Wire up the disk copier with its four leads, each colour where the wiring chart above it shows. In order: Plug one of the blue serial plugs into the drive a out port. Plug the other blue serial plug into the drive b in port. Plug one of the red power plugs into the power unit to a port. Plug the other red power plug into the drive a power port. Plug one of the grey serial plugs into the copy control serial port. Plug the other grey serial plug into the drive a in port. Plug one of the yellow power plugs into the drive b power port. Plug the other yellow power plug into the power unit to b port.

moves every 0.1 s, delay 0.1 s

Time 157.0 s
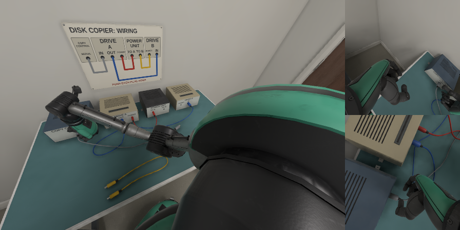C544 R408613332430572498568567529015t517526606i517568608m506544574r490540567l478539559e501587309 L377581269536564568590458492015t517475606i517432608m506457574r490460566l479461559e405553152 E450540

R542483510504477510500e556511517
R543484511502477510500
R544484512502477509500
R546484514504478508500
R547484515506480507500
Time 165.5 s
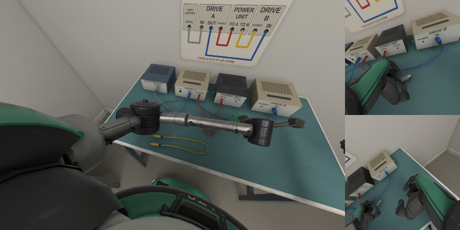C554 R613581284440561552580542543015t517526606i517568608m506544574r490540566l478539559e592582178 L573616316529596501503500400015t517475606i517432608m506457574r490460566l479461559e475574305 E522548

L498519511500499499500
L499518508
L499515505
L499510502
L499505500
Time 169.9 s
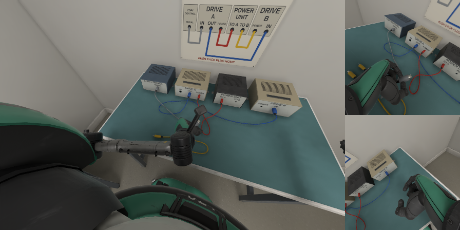C554 R613581284440560552580542543015t517526606i517568608m506544574r490540566l478539559e592582178 L520606317565570530563473427003t518466606i518441608m507455563r490458556l478459551e424590287 E522548

L484507551479489499500e503495510
L484507551479490498500e505493513
L485508551480491497500e506491517
L486509551482491496500e509491517
L486509547484490495500
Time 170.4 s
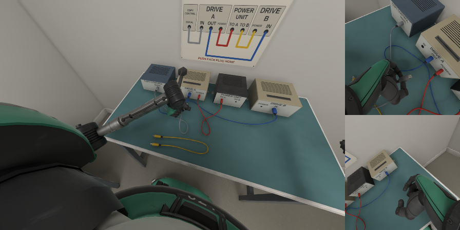C554 R613582284440561552580542543015t517526606i517568608m506544574r490540566l478539559e592582178 L511611344563576514573447457003t518466606i518441608m507455563r490458556l478459551e425587294 E522548

L488508541488490494500t502483492i504519488r499499499
L491507532493491495500
L495506523497493497500
L498505515499496498500
hold
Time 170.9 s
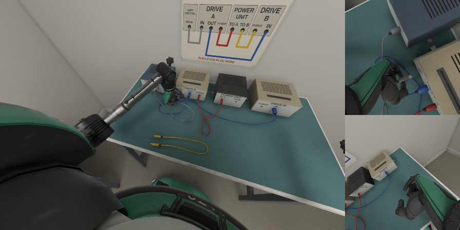C554 R613582284440561552580542543015t517526606i517568608m506544574r490540566l478539559e592582178 L505615365569572509572434481003t518467606i519442608m507455563r490457556l478459551e431585299 E522548

L499500501
hold
hold
hold
hold
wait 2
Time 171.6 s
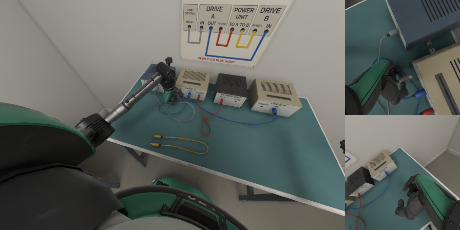C554 R613582284440561552580542543015t517526606i517568608m506544574r490540566l478539559e592582178 L505616366569572510572433482003t518467606i519442608m507455563r490457556l478459551e431585299 E522548

hold
L502499504
L503499509
L503499509
L502500506
L501499505
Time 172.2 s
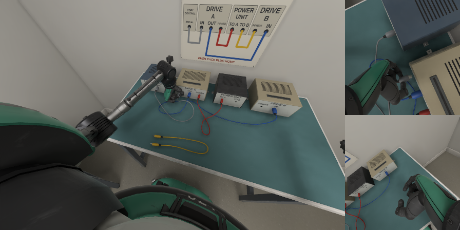C554 R613582284440561552580542543015t517526606i517568608m506544574r490540566l478539559e592582178 L506616369569572510572433482003t518467606i519442608m507455563r490457556l478459551e433584300 E522548

L501499504
L501500504
L501500504
L502499505
L502498505
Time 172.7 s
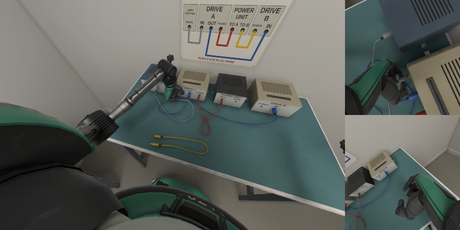C554 R613581284440561552580542543015t517526606i517568608m506544574r490540566l478539559e592582178 L507616371569572510572433482003t518466606i519442608m507455563r490457556l478459551e434583301 E522548

hold
hold
hold
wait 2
L502498505499498500500
L503497506498497501500
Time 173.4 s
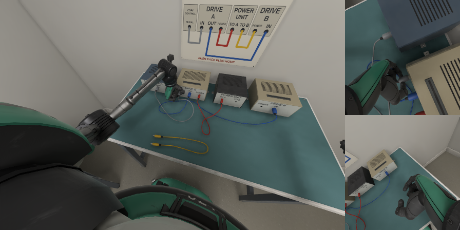C554 R613581284440561552580542543015t517526606i517568608m506544574r490540566l478539559e592582178 L507616372569572510572433482003t517466606i518441608m507455563r490457556l478459551e435583302 E522548

L504497507498498501500
L504497508499498500500
L504497510
L504498511
hold
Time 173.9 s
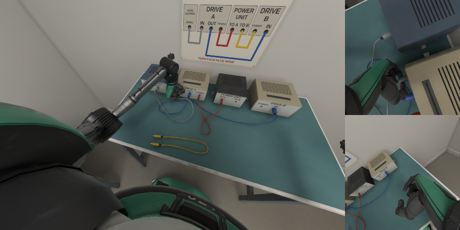C554 R613581284440561552580542543015t517526606i517568608m506544574r490540566l478539559e592582178 L508615373568573510574433487003t516466606i518441608m507455563r490457556l478459551e438582304 E522548

Lt504483491i504519488
hold
hold
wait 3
L501499501
L499500497
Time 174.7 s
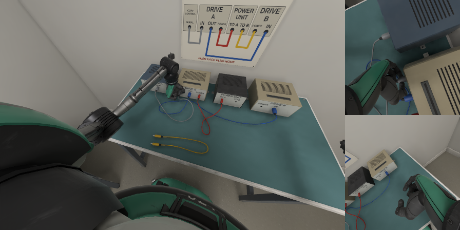C554 R613581284440561552580542543015t517526606i517568608m506544574r490540566l478539559e592582178 L508616373568573511573433487002t515466605i518441608m507455563r490457556l478459551e438582303 E522548

L500500497
L500500498
hold
hold
hold
R490501502499498499500t500503500i500497500 Lt502487493i503515491
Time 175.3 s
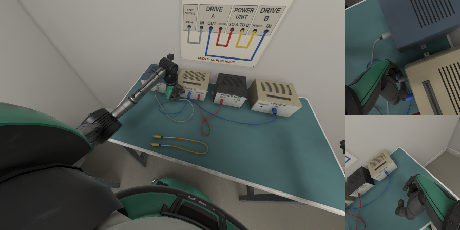C554 R613582284440561552580542543015t517526606i517568608m506544574r490540566l478539559e592582178 L507616373568573511573433487003t517466606i518441608m507455563r490457556l478459551e437583303 E522548

R479502505498496498500i500498499 L499499498t501495498i501506498
R468503510497494499500t501508497i501492497m500500497r500501498l501501498 L492492495t500501500i501500500
R460503515495492501500t500499500i500499500m500499500r499500500l501500500 L483484490500501500500t500501500i500499500e481498497
R452504520493492503500t501504499i501495499m500500499r500500499l500500499 L471479485503502499500t499502500i500499499e466498491
R448504523492493505500t500498502i499502502m500500502r500500501l500500501 L461478482507502498500t500504500i499495499m500501502r500501502l500500502
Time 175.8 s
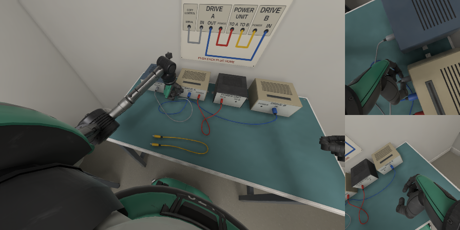C554 R600583288436563543576544548007t517531605i518563606m506543573r490540565l479539558e595581179 L504612370568573510573433486004t517467606i519440609m507455563r490457556l478459551e433582302 E522548

R446505524492494506500t500499501 L454483478509502495500t500505501i499494499m500501506r500502504l500501503
R446505524492496506500 L451486477511503492500t500503500r500501503
R446505522492496505500i500501500 L450486479512503490500m500500506r500501506l501502505
R446506520493495504500 L452484482512504489500m500500505l501501504e452491443
R445507518494494502500 L452481487513505492500m500500504r500500504l500500503e470499443
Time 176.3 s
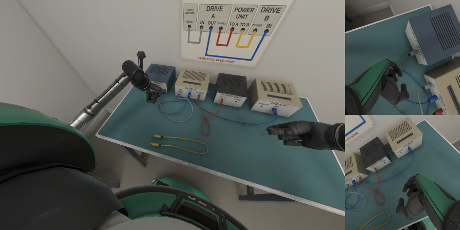C554 R568587300426562525566559546010t517529606i518565608m506543575r490540566l479539559e607579203 L477602359577560521563429469012t517472606i517434608m507456570r490459562l478461556e399579277 E522548

R443507517496493499500 L449478493513506497500m500500503r500500502l500500502e481500449
R442508513499491495500 L450475499512506503500r500500502
R443508509501489493500 L452472503512506508500l501500501
R445510504503487491500 L456473505512506511500l501500501
R447510501505486489500 L460474506512505511500r500501501
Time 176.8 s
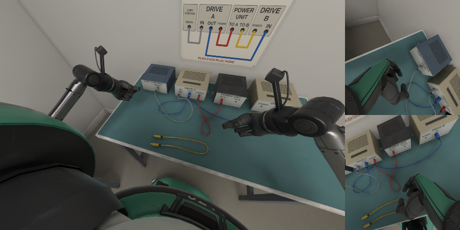C554 R540592306427567512562558552010t517529606i518565608m506543575r490540566l479539559e600585223 L453590357579556525560439448012t517472606i517434608m507456574r490459565l478461559e392577260 E522548

R450510497506485488500 L467479504511504508500
R452510494507485488500 L475486502510503505500
R454511492509484487500 L486493500506502502500
R455511490510484487500 L495497500
R456512489510483488500
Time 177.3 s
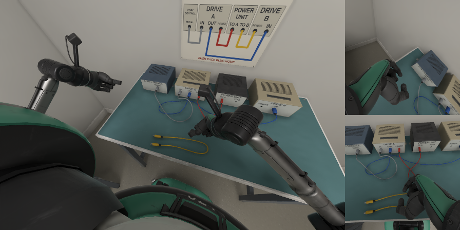C554 R514599304442582502555537575010t517529606i518565608m506543575r490540566l479539559e589588238 L437581358573561530562458434012t517472606i517434608m507456574r490460566l479461560e392577253 E522548

R456513488510483488500
R456514488510483488500
R456515488509484489500e477499520
R458516490508485490500e477498519
R462517494507486491500e477498516 L500500500
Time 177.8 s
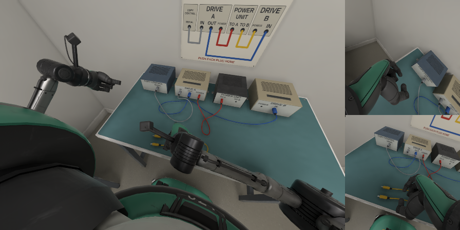C554 R490607298462592503533511594010t517529606i518565608m506543575r490540566l479539559e577589249 L437581358573561530562458434012t517472606i517434608m507456574r490460566l479461560e392577253 E522548

R471516499505489494500
R481514503503493497500
R491509503502497499500
hold
R500500500500500500500
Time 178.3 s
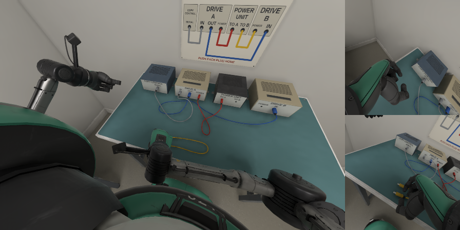C554 R477615297471596505517500599010t517529606i518565608m506543575r490540566l479539559e568588254 L437581358573561530562458434012t517472606i517434608m507456574r490460566l479461560e392577253 E522548

hold
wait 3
L501500501
hold
hold
hold
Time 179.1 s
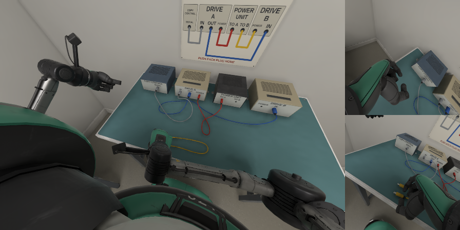C554 R477615297471596505517500599010t517529606i518565608m506543575r490540566l479539559e568588254 L437581359573561530562458434012t517472606i517434608m507456574r490460566l479461560e392577254 E522548

R502509502
R504518504499500501500
R504522505
R503521504
R501517502e504500498
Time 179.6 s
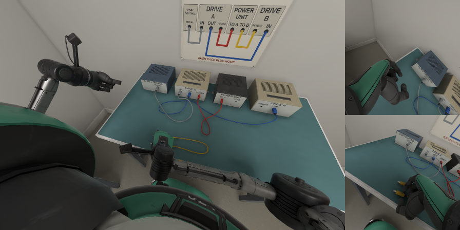C554 R478623299471596504517501599010t517529606i518565608m506543575r490540566l479539559e570589252 L437581359573561530562458434012t517472606i517434608m507456574r490460566l479461560e392577254 E522548

R501512501e503500500
hold
R500502500
R500501500
hold
hold
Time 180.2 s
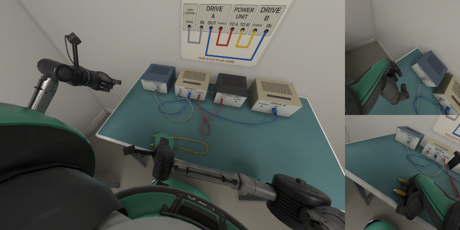C554 R478626300471595504517501599010t518529606i518565608m506543575r490540566l479539559e570590251 L437581359573561530562458434012t517472606i517434608m507456574r490460566l479461560e392577254 E522548

R500502500t500505500i500495500
hold
hold
Ri501495500
hold
Rt500502500i501496500
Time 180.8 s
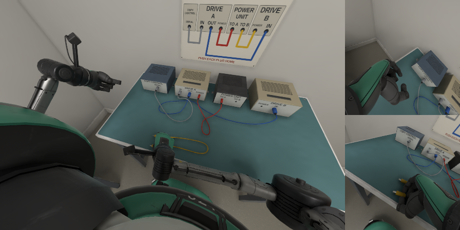C554 R478626300471595504517501599002t518534606i518560607m506543575r490540566l479539559e570590251 L437581359573561530562458434012t517472606i517434608m507456574r490460566l479461560e392577254 E522548

Rt500499500i500499500
Rt500502498i500497498m500500498r500500498l500500499
R501501499t501506497i501494497m500500497r500500497l500500497
R502495499t501512494i502489494m500500497
R506487500t502515492i503486492m500500497r500500497l501501497
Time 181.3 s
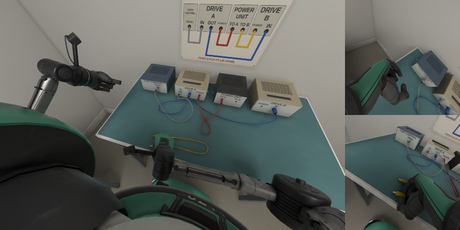C554 R479627300471595504517501599001t518534605i519557607m506543573r490540564l479539558e571590251 L437581359573561530562458434012t517472606i517434608m507456574r490460566l479461560e392577254 E522548

R516480500t501511494i502491494m500500497r500500497
R527478499500501500500t500508497i501493497m500500497r500500497l501501498
R539480498499505501500m500500497r500500497l500500498e531491491
R548482496498509502500t500510496i500491496m500500497l500500498e537491484
R554486494497510505500t501512494i502489494m500500497r500501497l500500498e543490474
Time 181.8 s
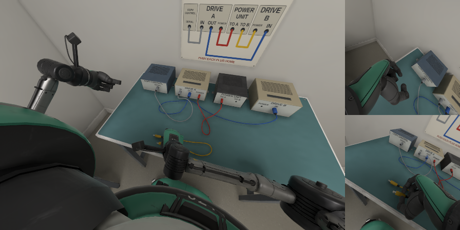C554 R490617299470595505520501598000t518535606i519556607m506543568r490540560l479540554e580587249 L437581359573561530562458434012t517472606i517434608m507456574r490460566l479461560e392577254 E522548

R557489492495509507500t502513492i503487492m500500497l500501498e548486465
R559492493494508510500t502515491i503486491e550479457
R559494495494506513500t502517490i503484490m500501498r499501499l500501499e550470451
R558496497494505516500t501515492i503486492r499501499l500501499e547462446
R557496500494505517500t501512493i502488493m500501498e539456447
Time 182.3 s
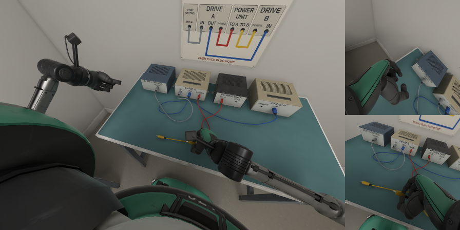C554 R523611295453588502535516592000t518536606i519556607m506544564r490542557l478541551e611572223 L437581359573561530562458434012t517472606i517434608m507456574r490460566l479461560e392577254 E522548

R556497503496505517500t501514492i502487492m500501499r500501499e530454452
R556499506498507516500t502516491i503485490
R556499511499511513500t502517490r500501499
R554499514500515509500t501515491i502486491
R549501516500519504500t501510494i502490494
